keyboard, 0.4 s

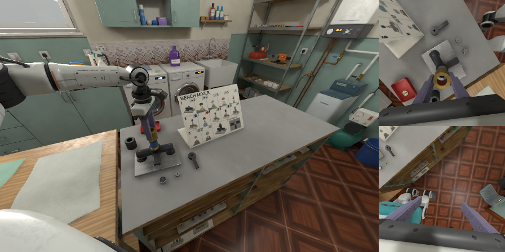R 391 123 -9, 0 100 0, 92 0 -38, 128. L -175 384 438, 0 100 0, -6 0 -100, 48. Base. Head 22 38. Camera 553, 0 62 79, 100 0 0

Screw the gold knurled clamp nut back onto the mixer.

L> f5 x11
